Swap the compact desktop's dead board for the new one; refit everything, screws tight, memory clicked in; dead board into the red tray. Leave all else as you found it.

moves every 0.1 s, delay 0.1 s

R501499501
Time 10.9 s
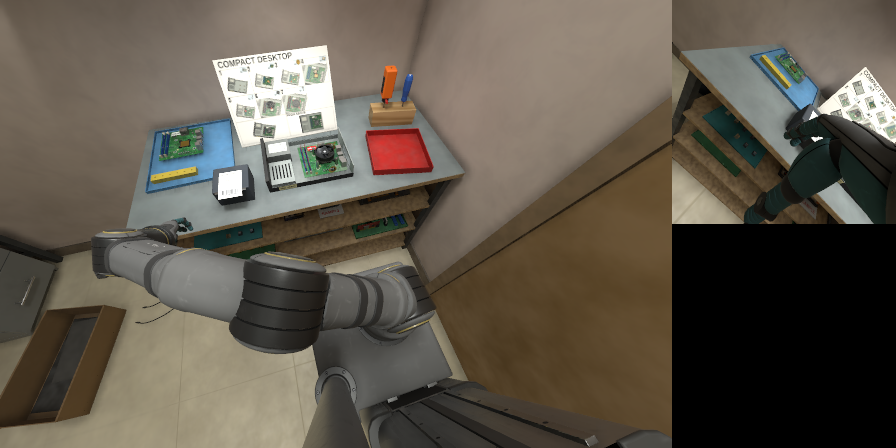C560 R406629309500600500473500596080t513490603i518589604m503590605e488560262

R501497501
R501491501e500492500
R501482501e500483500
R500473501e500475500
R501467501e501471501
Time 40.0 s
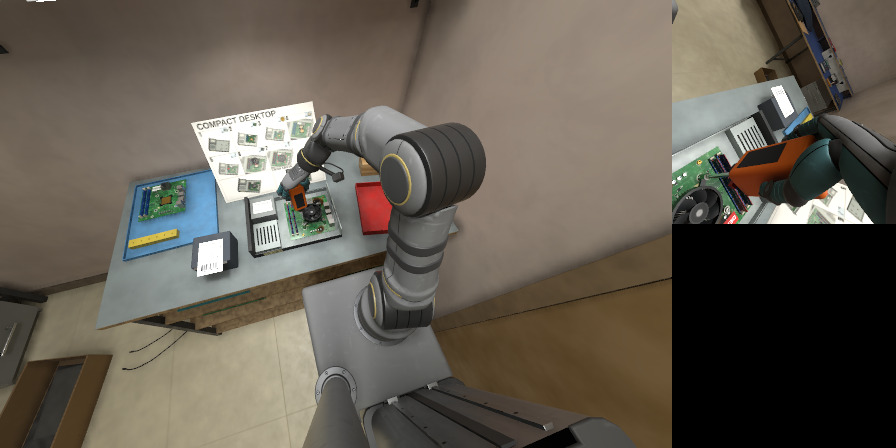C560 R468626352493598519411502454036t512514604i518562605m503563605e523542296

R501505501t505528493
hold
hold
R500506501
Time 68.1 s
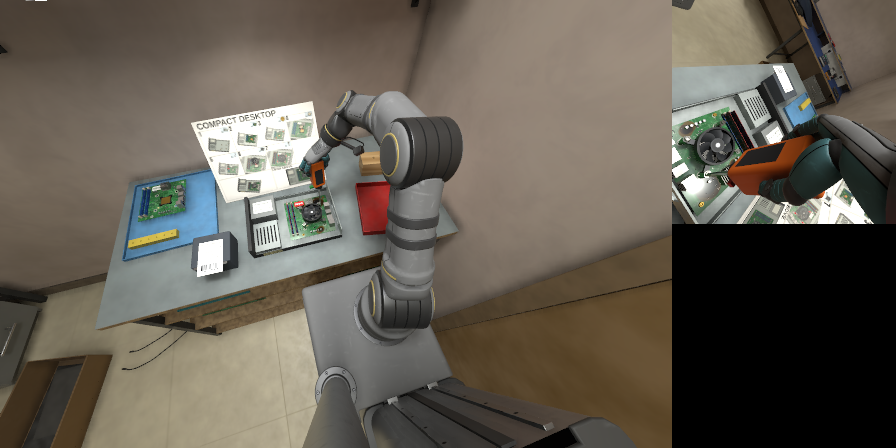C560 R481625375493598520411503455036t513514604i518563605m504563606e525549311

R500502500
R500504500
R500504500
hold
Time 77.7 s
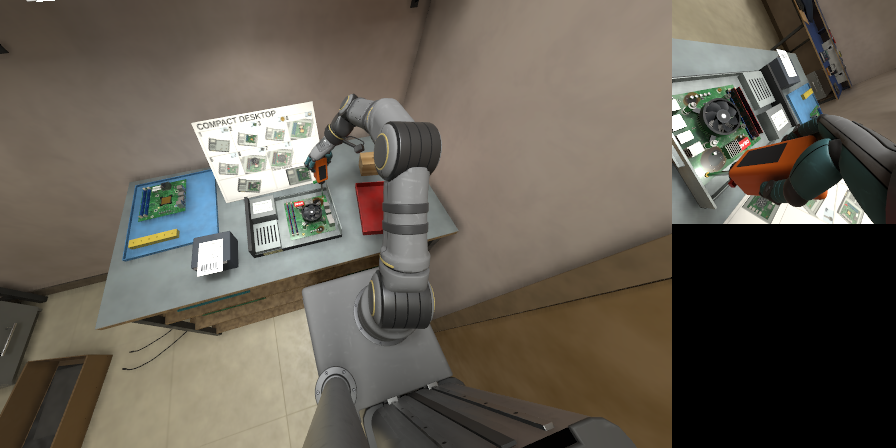C560 R482635388493598520411503455036t511514604i518562605m504563605e525559323

hold
hold
hold
hold
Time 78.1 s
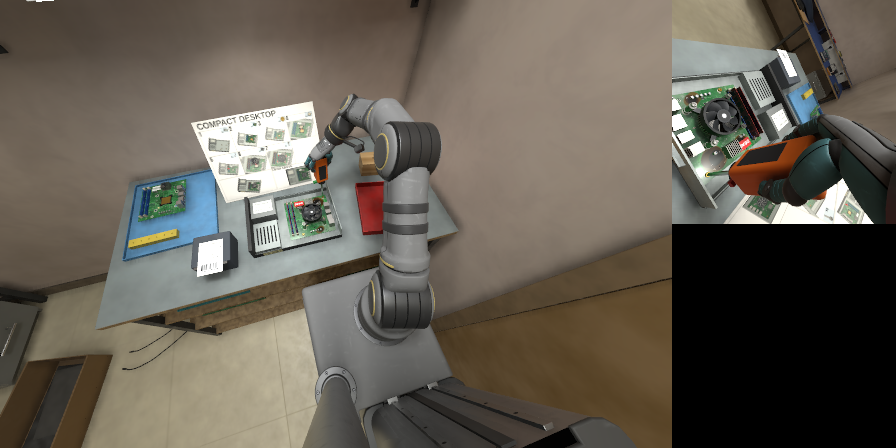C560 R482635388493598520411503455036t513514604i517562605m504563605e525559323

hold
hold
hold
hold
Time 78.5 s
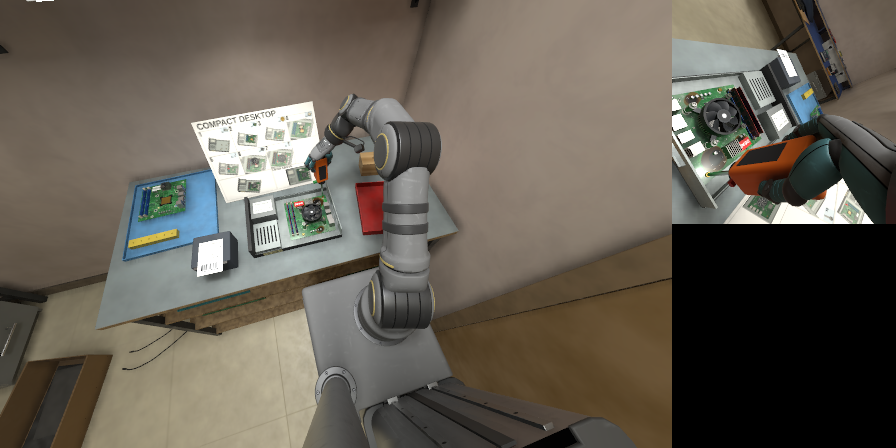C560 R482635388493598520411503455036t513514604i517562605m504563605e525559323

hold
hold
hold
R500507501
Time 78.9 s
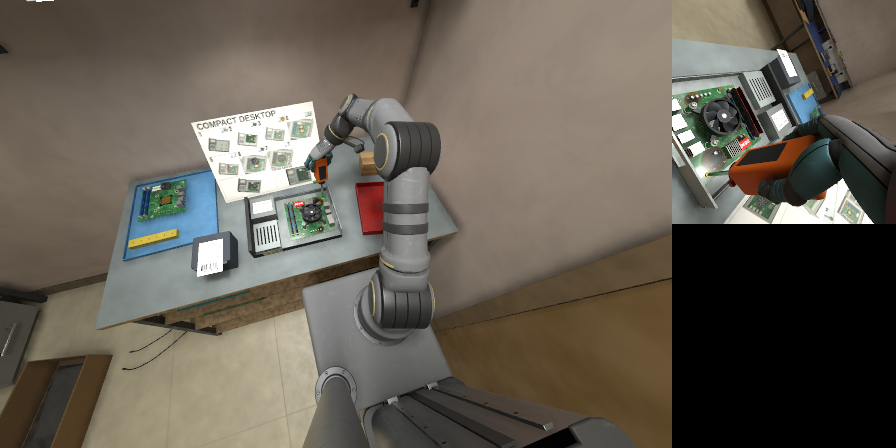C560 R482635388493598520411503455036t513514604i517562605m504563605e525559323

R500506501
hold
hold
hold
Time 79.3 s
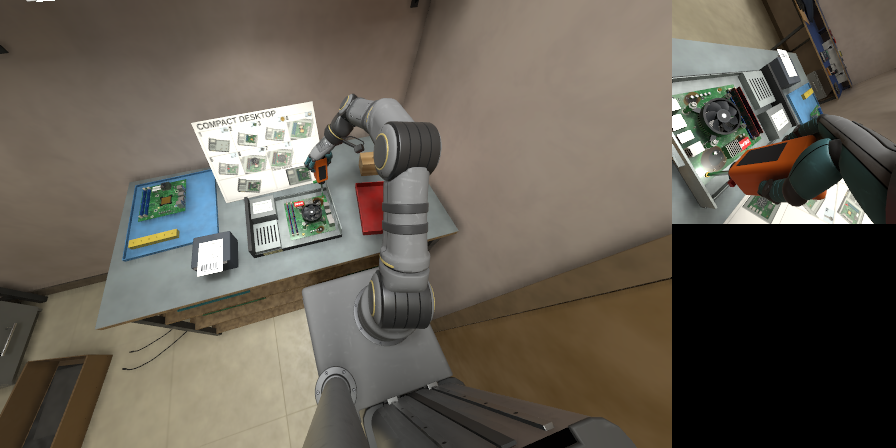C560 R482635388493598520411503455036t513514604i517562605m504562605e525559323

R501504501
R501502501
R501500501
R501499501
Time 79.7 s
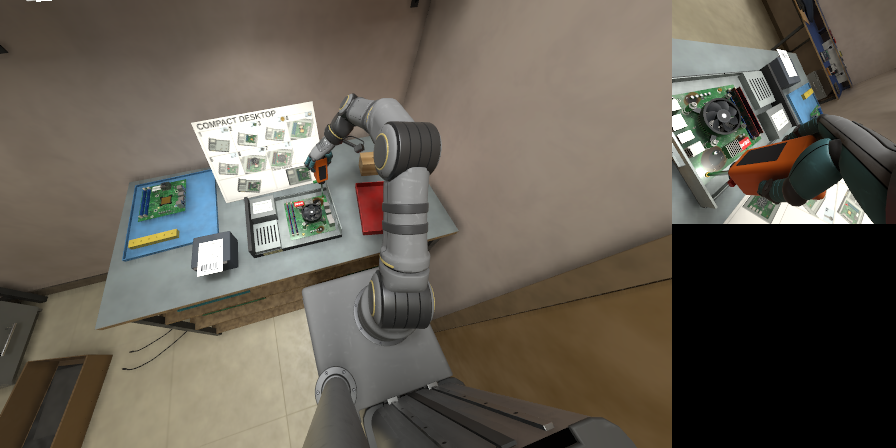C560 R482634388493598520411503455036t513514604i517562605m504562605e525559323

R500498500
R500497500t501528493m500491498
R500496500
hold
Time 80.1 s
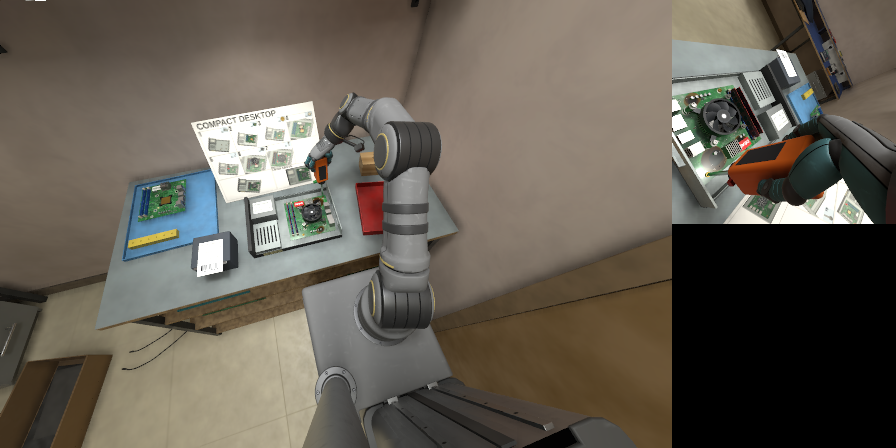C560 R482634388493598520411503455036t514514604i517563605m504563605e525559323

R501495500
hold
R501495500
R500495500
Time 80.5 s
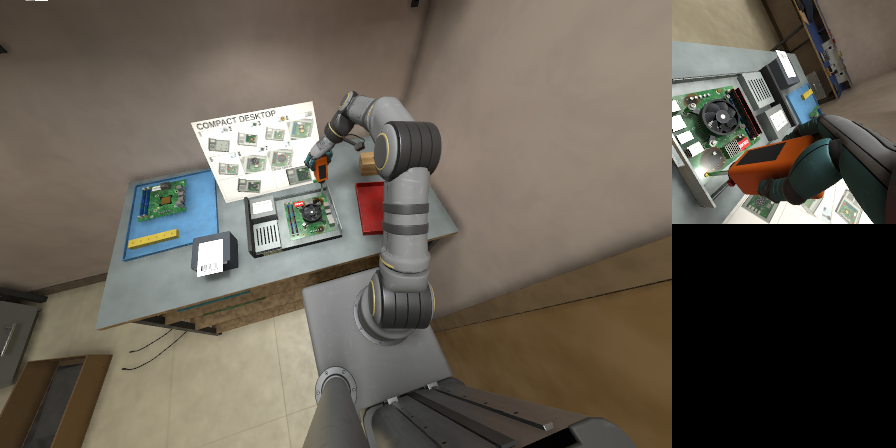C560 R483633388493598520411503455036t514514605i517563605m504563605e525559322

R500494500
R500494500
hold
hold
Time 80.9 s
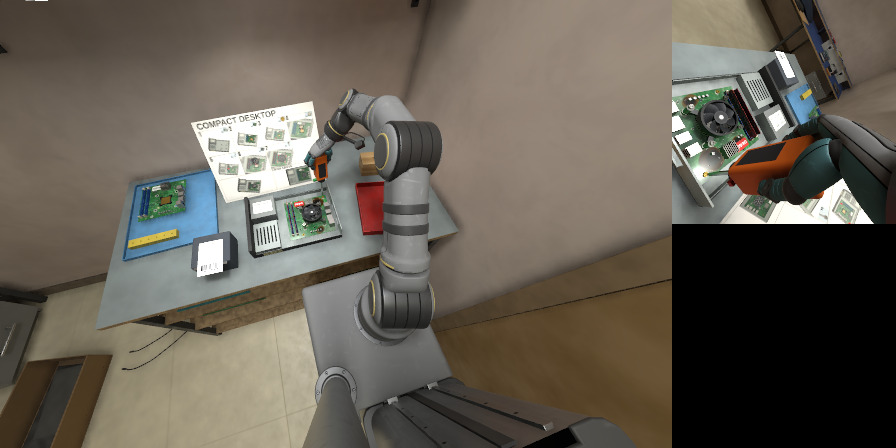C560 R482632388493598520411503455036t514514605i517563605m504563605e525558322

hold
R501489499t500526493
R499479498t500525494i500484496
R493471493t500523494m500491497
R484470486i500485496
